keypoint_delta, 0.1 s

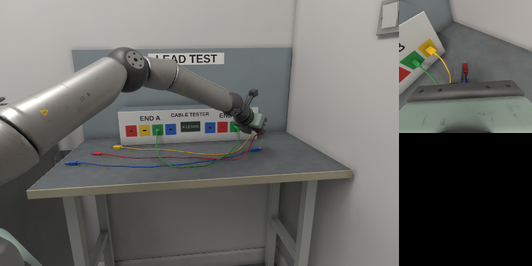R 229 252 934, 57 56 60, 72 0 -69, 11. Camera 334, 0 27 96, 100 2 0

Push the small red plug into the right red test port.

R490496503481500509468500530
